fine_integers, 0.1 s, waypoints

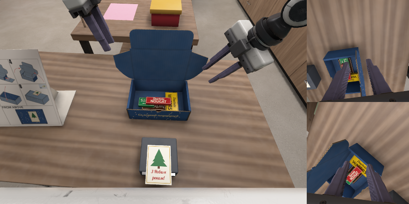R 510 -196 200, 25 35 -90, -85 -38 -38, 40. L 611 163 249, -6 -26 -96, 100 -6 -4, 40. Base. Head 0 55. Camera 142 0 551, 57 0 -82, 0 -100 0
51010,-19638,20003,-22982,14214,-408,4000,61117,16330,24920,21574,20454,-3357,4036,0,0,0,15,9587

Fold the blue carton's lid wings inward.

53187,-21904,20948,-21517,16543,1935,4000,61135,16344,24913,21421,20601,-3333,4036,-7,5,0,87,9531
